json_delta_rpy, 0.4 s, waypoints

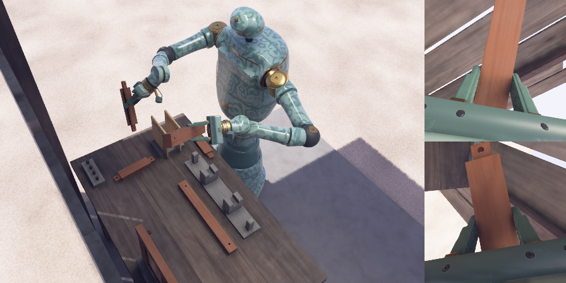R 654 -73 1214, 72 -17 -67, 65 50 58, 50. L 570 321 1344, 95 -31 9, -28 -62 73, 45. Base. Camera 1078 1136 2388, -40 -53 -75, -83 56 4

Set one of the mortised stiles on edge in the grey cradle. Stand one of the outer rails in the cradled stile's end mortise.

{"right": {"position": {"x": -0.8, "y": -0.2, "z": 1.6}, "rotation": {"roll": 0.0, "pitch": -0.1, "yaw": 0.0}, "grip": 0.36}, "left": {"position": {"x": -63.8, "y": 14.8, "z": -142.5}, "rotation": {"roll": -16.6, "pitch": 2.3, "yaw": 17.1}, "grip": 0.31}, "base": {"forward": 0.0, "left": -0.1, "turn_left": 0.0}}
